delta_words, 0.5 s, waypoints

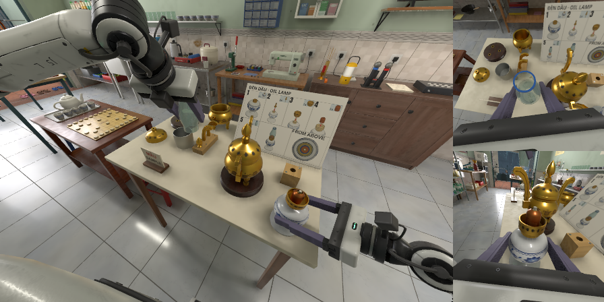R 180 416 230, -69 38 62, 66 0 75, 91. L -107 213 409, 12 81 58, 98 1 -21, 58. Base. Camera 490, 0 65 76, 100 0 0

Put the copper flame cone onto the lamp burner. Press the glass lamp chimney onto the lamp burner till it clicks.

R right 0 tipaway 0 close 9 L right 110 up 20 near 62 tipnear 1 cw 16 close 11 B500500500
